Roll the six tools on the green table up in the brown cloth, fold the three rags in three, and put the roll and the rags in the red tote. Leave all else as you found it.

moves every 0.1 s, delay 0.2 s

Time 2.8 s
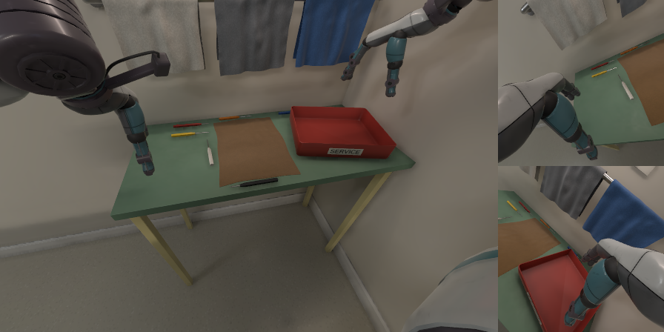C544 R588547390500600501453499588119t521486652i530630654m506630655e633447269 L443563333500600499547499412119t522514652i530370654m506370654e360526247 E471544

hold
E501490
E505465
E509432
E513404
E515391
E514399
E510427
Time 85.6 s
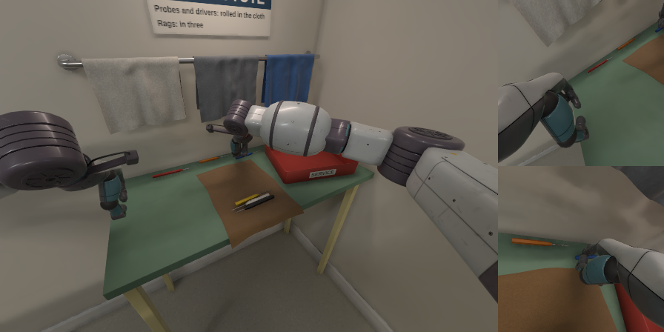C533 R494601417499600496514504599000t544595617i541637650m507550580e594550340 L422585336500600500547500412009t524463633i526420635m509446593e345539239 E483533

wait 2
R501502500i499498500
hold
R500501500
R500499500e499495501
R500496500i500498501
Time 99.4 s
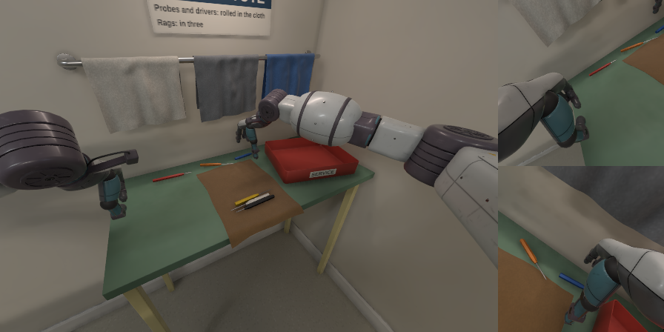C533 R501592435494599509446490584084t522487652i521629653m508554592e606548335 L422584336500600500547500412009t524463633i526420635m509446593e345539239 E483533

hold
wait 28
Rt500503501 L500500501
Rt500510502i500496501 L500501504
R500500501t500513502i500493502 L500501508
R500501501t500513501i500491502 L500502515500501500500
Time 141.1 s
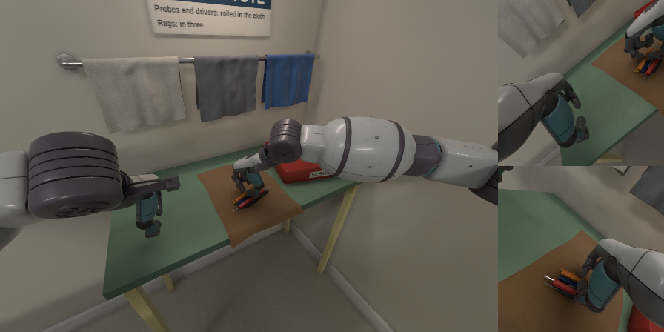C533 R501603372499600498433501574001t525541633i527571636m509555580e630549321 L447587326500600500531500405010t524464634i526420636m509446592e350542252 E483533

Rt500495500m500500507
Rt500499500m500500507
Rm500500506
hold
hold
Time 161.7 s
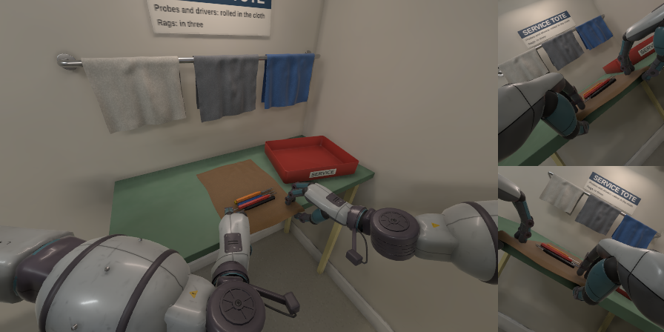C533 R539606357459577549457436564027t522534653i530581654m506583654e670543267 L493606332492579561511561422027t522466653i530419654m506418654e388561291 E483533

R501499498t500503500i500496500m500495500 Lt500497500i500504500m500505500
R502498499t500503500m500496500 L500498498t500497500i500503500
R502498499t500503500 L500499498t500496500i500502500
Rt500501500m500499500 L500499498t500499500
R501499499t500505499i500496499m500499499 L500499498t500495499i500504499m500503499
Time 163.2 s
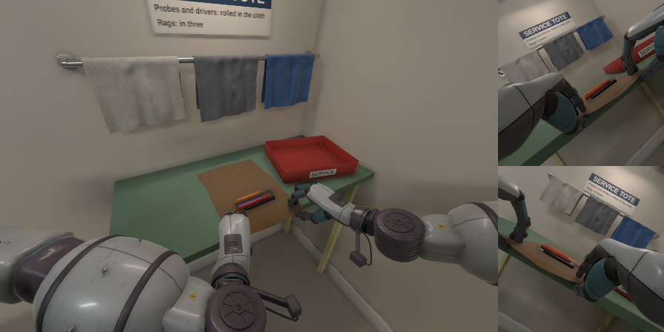C533 R540605356459577549457436564015t521540653i530575654m506575655e671542265 L493605331492579561511561422014t521459653i530425654m506425654e388562292 E483533

R500499500t500502500i500498500m500497499 L501499499t500497500i500502500m500502500
R501499499t500504500i500496500m500494499 Lt500494500i500504500m500505500
R501498499t500504500i500496500m500495500 L500498499i500504500
R501498499t500504500i500496500m500496500 L500498499t500495500i500504500m500505500e501496501
R501498499t500504500i500496500m500496500 L500498498t500495500i500504500m500505500
R501498498i500495500m500495500 L500498498t500495500i500505500m500505500
Rt500504500i500495500m500495500 L500499498t500495500i500505500m500505500
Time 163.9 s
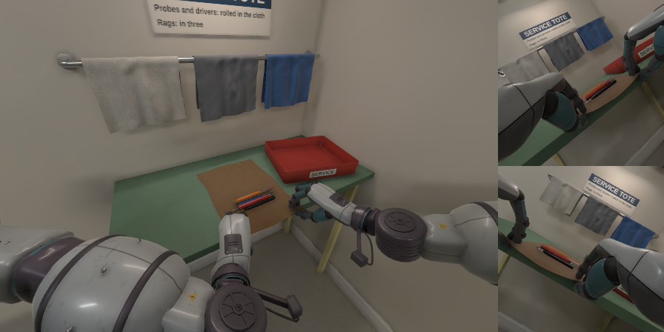C533 R541605356459577549457436564004t522545653i529570655m506569654e671541264 L493605330492579561511562422002t522453653i530430655m506431655e389561292 E483533

R500498499t500504500i500495500m500495500 L500498499t500494500i500506500m500505500
Rt500504500i500494500m500495500 Li500507499m500505499
Rt500506500i500494499 Lt500495498i500505498m500502499
Rt500503499i500496499m500499499 Lt500489496i500508497m500504498
Rt500509497i500493497m500496498 Lt501485495i499510497m500505498
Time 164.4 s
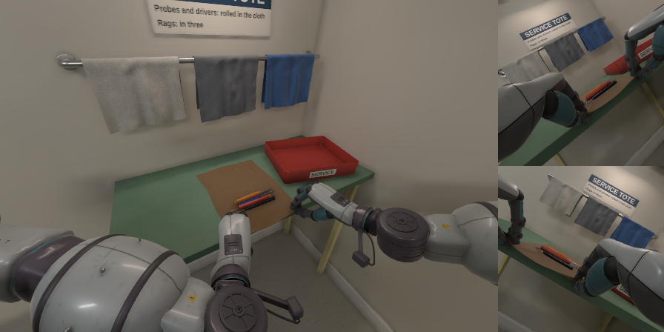C533 R541604355459577549457436564000t522547654i530565656m505563655e671541264 L493604330492579561511561422000t522451655i530433656m506437655e388561292 E483533

Rt501514496i500489497m501495498 Lt501482495i499512496m501505498
Rt501517495i499488496m501494498 Lm501505498
hold
hold
hold
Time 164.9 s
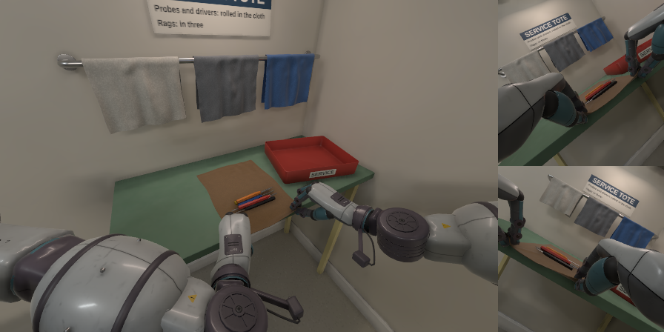C533 R541604355459577549457436564000t521548654i530565656m506562655e671541264 L493604330492579561511561422000t522449655i530433656m506437655e388561292 E483533

hold
hold
R500500500499500499500 L500499500
R500498501498500499500 L500497501498500499500
R500496502496500498500 L499495502496499499500
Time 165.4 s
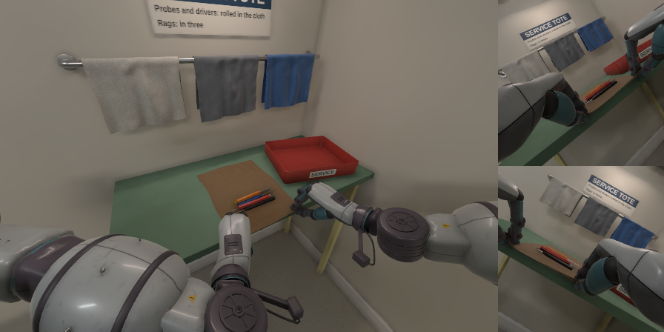C533 R541604355459577549457436564000t521547654i529564655m506561655e671541264 L493604330492579561511561422000t522449655i530433656m506437655e388561292 E483533

R499493503495501497500 L499493503495499499500
R498490504494501495500 L499491503494499498500
R498489503492500495500 L498489503493499498500e494491498
R498488504492499495500 L498488504492499498500e494489498
R497488505492500495500 L498488505492499498500e494490498
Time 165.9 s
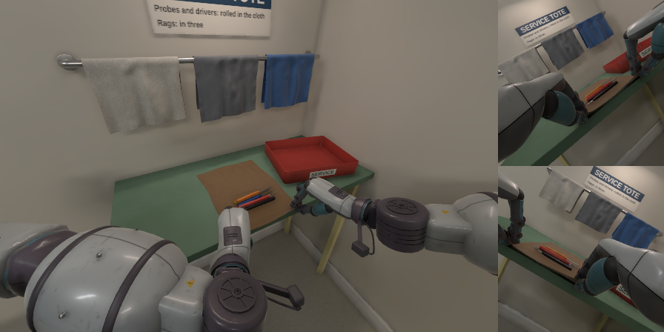C533 R541601356464583542454444570000t521547654i529564655m506561655e671540265 L493601330493584554513554417000t522449655i530433656m506437655e386559291 E483533

R496489506491500495500 L497489506491499497500e493492496
R496490506491500495500 L497490507490499497500
R496490507491500494500 L496489508490499497500
R496491508491500494500 L496490508490499497500
R495490509491500494500 L495490509490499497500
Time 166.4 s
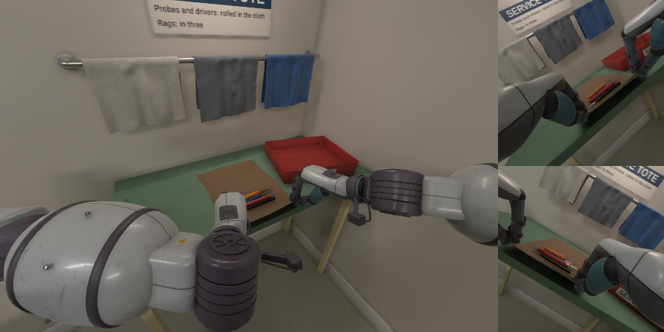C533 R539596358471591529450460577000t521547654i529564655m506561655e669542270 L492596333495592540517540410000t522449655i530433656m506437655e383555289 E483533

R495491509491500494500 L495491510490499497500
R495492510491501495500 L495492510491499497500e495492497
R494493511491501495500e487502524 L495493510491498496500e495493497
R494494511491500494500 L495493511490498496500
R494494512492500494500 L494494512490499497500
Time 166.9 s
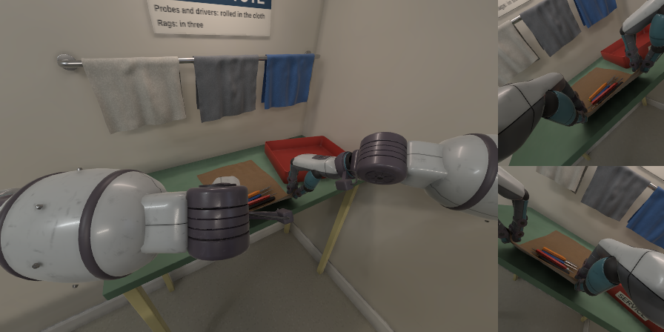C533 R537591362480597513447478582000t521547654i529564655m506561655e664544282 L490591337500597523520522405000t522449655i530433656m506437655e381551288 E483533

R494497511491500494500 L494496512490499497500
R494496512491500494500 L494496512490499496500
R493497511492500495500 L493497512491498496500
R493498511492501495500 L493498512491498497500
R494499512492501494500 L494500511491498497500e500498500
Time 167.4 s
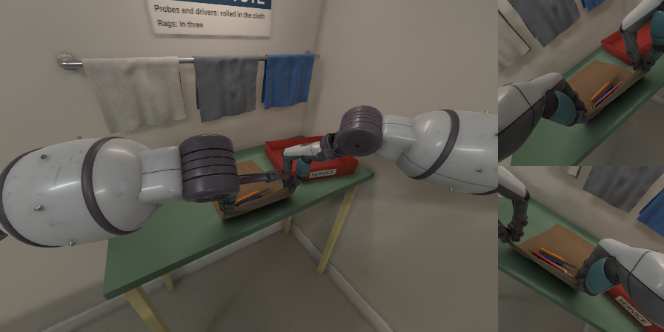C533 R534589367490599497446497584000t521547654i529564655m506561655e655546295 L487589342506600505524503403000t522449655i530433656m506437655e379551286 E483533

R494500513492500494500 L494500512491499497500e500498500
R494501512492500495500 L493501512492499496500e499500499
R494502511492501495500 L493502511492498496500
R494503511493501495500 L494502511492498496500
R494503511493500495500 L494503511492498497500t500484494
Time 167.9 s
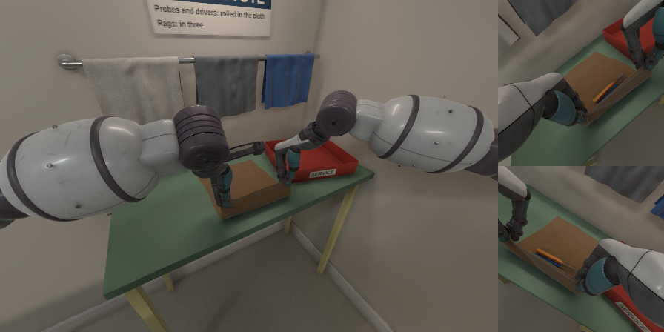C533 R532589373499598482447514583000t521548654i529564655m506561655e646547307 L484589347511599489526486405000t522449655i530433656m506437655e379551286 E483533

R495504511493500496500 L494505510492498497500
R495505510493500496500 L495505509493498497500
R495506510494501496500e483498515 L495506509493498497500
R494506509494501496500e484497514 L495506509494498497500
R496506508494500496500 L495507508494498497500
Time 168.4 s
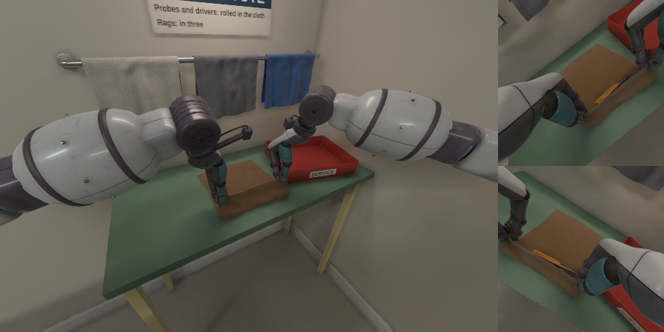C533 R529591378506595469449529581000t521548654i529564655m506561655e636547316 L482591352518595476529471409000t522449654i530433656m506438655e380553287 E483533

R496507507495500497500 L496507507494498497500
R496508507495500497500 L496508507495498497500
R496508506495500497500 L496508507495499497500
R497507506496500497500 L496507506496499498500
R498506505497501498500 L497506505497498498500
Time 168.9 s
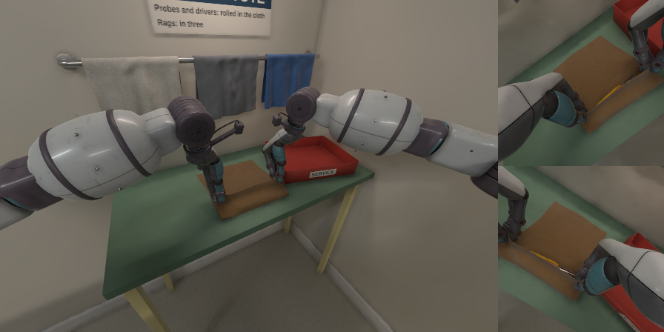C533 R527594381511591459451541577000t521548654i529564655m506561655e629548322 L480594356524591466530460413000t522449654i530433656m506438655e381556287 E483533

R499504503498501498500 L498504503498498499500
R499503502499500499500 L499503502498499499500
hold
hold
R500499500500500500500
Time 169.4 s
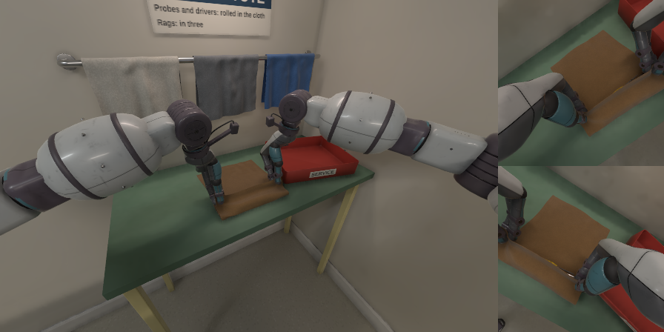C533 R526597383513588455453546576000t521548654i529564655m506561655e626548324 L479597358527588462530455416000t522449654i530433656m506438655e382558287 E483533

hold
L499500500
hold
hold
hold
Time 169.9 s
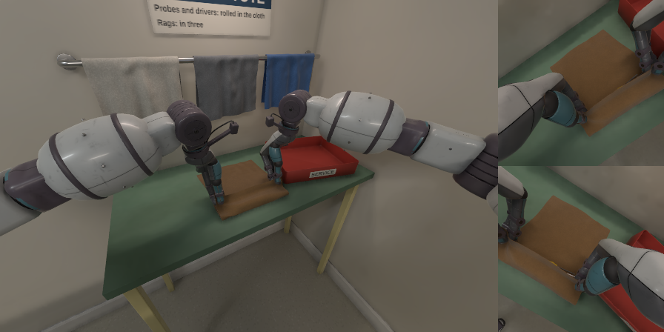C533 R526597383513588455453546576000t521548654i529564655m506561655e626548324 L479597358527588462530455416000t522449654i530433656m506438655e381558287 E483533

hold
hold
hold
hold
hold
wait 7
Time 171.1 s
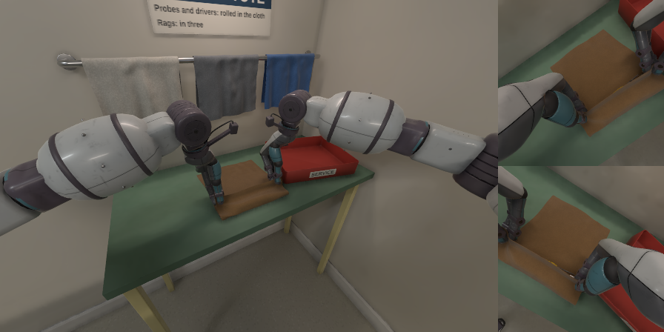C533 R526597383513588455453546576000t521548654i529564655m506561655e626548324 L479597358527588462530455416000t522449654i530433656m506438655e381558287 E483533

hold
hold
hold
hold
hold
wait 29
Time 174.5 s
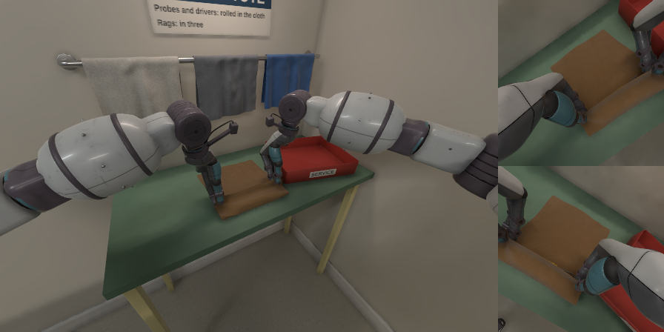C533 R526597383513588455453546576000t521548654i529564655m506561655e626548324 L479597358527588462530455416000t522449654i530433656m506438655e381558287 E483533

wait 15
R500501501 L499500501
L499501501
R499502502 L499502501
R499502502 L499503502t500484495e500498500
R499502502t501509497i500496498m500503499 Lt500492497i500505498m500499499e500498500
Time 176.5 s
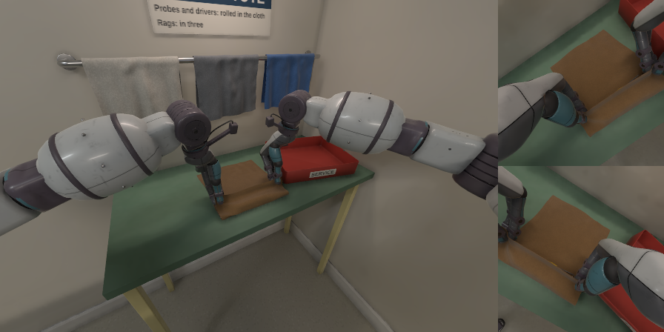C533 R526597383513588455453546576000t521548654i529564655m506561655e625548324 L478597358527588462530455416000t522449654i530433656m506438655e381558287 E483533

Rt501495498i501512501m500514500 L499501501t499508499i500492499m500487500
R500501500t501486499i500519501m500524502 Lt499518499i500484499m500479501
Rt501483499i500519499m500518500 Lt499520499i499480500m500482500
Rt500488500i500512498m500510499 Lt500513500i500490500
Rt500496500i500504499 Lt500505500
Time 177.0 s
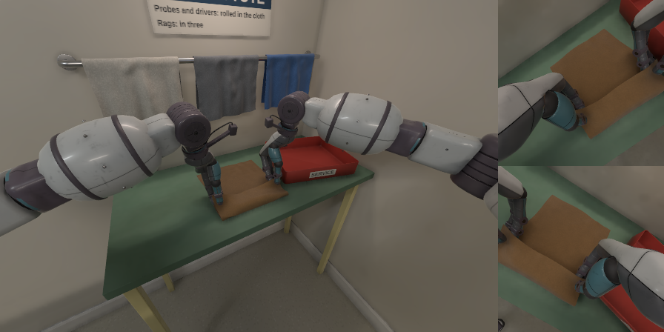C533 R526598384513588455453546576019t522539653i530577656m506579656e625549325 L478598358527588462530454416018t521460653i530422655m506421656e381558287 E483533

Rm500501500
hold
hold
hold
hold
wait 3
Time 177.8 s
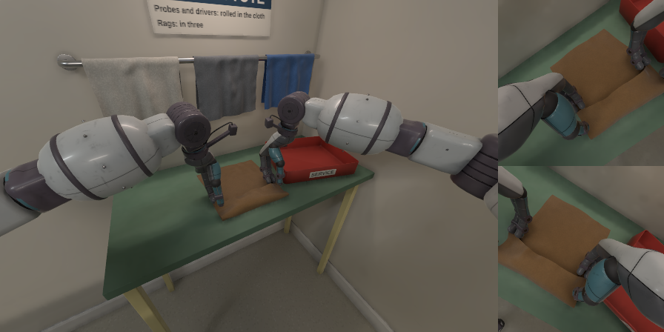C533 R526598384513588455453546576032t522532653i530584655m506584654e625549325 L478598358527588462530455416033t521469653i530416655m506416655e381558287 E483533

hold
hold
L501500500
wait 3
R499500501 L499499501
R499499502 L499499502
R498499504 L498499504
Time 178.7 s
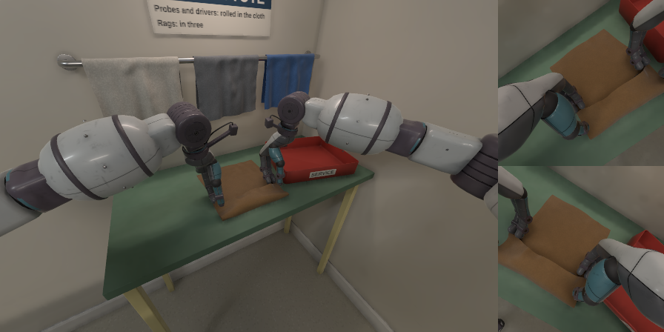C533 R526598384513588455453546576032t522532653i530584655m506584654e625549325 L478598359527588462530455416033t521469653i530416655m506416655e381558287 E483533

R497498505 L497499505
R497497506 L497497506
R497495506 L497494506
R497492506 L497491506
R496490506t500501500i500498500m500498500 L497490506t500498500i500502500m500502500
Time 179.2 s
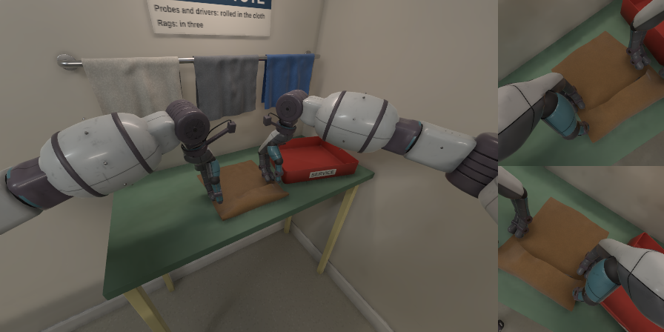C533 R524597387513588455453546576032t522532653i530584655m506584654e623548326 L477596361527588462530454416033t521469653i530416655m506416655e382557288 E483533

R496488506t500503500m500499500 L497489506t500495499i500504499m500502499
R497488506501500500500t500507499i500495499m500498499 L496488507501500501500t500498500i500502500m500502500
R495490509502500501500t499500500i500499500m500499500 L495489509503500502500
R493493512504500502500t499499500 L494492512504500502500e499489501
R490496516506500503500 L492496515506500503500e499490501
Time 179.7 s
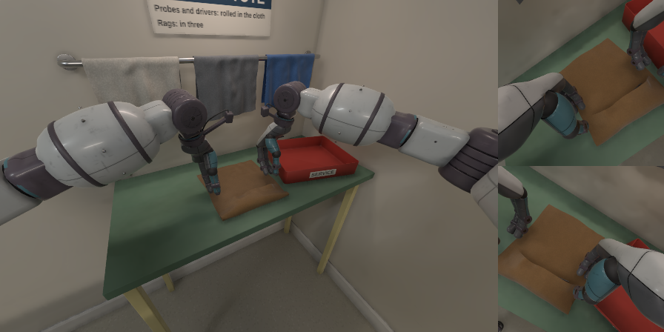C533 R522591390513589456453544576025t522536653i530581654m506582654e620547328 L475591365526589463531456415028t521466653i530418655m506418655e383554289 E483533

R489499519508500503500e495499503 L490499518507500504500
R488501520509499504500e495499503 L489501520508499505500
R488501520510499504500 L489501521509499505500
R488502520510500504500 L489501521509500505500
R487502520510500504500 L489501521509500505500
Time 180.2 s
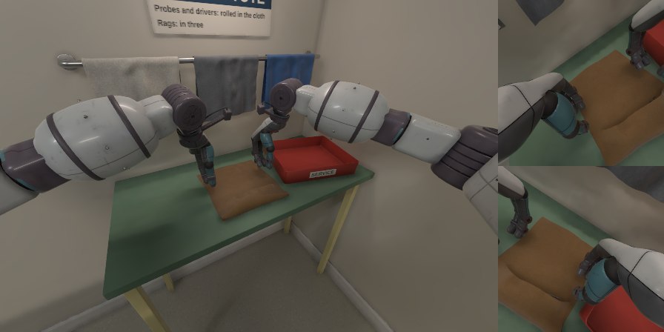C533 R517590400508595469450531581028t521534653i530582655m506582654e617547330 L470590375520595475534469411028t521466653i530418655m506418655e383550289 E483533

R487503521509500505500 L489502522510499505500
R487503521509500505500 L490502521510499505500
R488503521510500504500 L490502521509500505500
R488502520510499504500e496503502 L490502521509500505500
R488503519509499504500e496502502 L489503520509499505500
